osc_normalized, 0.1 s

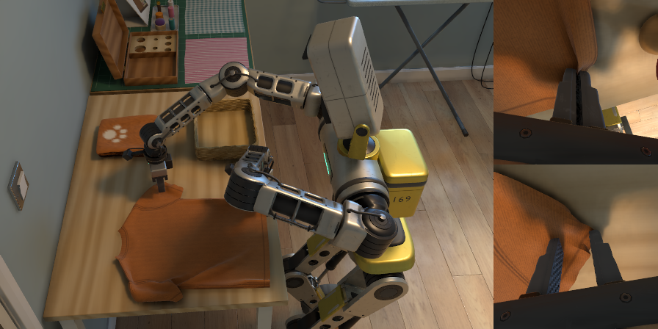R 571 -225 15, 0 0 -100, 17 -98 0, 29. L 274 -120 14, 0 0 -100, -57 -82 0, 3. Base. Camera 381 918 1271, -5 -69 -72, -100 7 0

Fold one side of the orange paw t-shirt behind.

[-0.002, 0.008, 0.000, 0.000, 0.006, 0.000, 0.53, 0.000, 0.000, 0.000, 0.000, 0.000, 0.000, 0.90, 0.000, 0.000, 0.000]
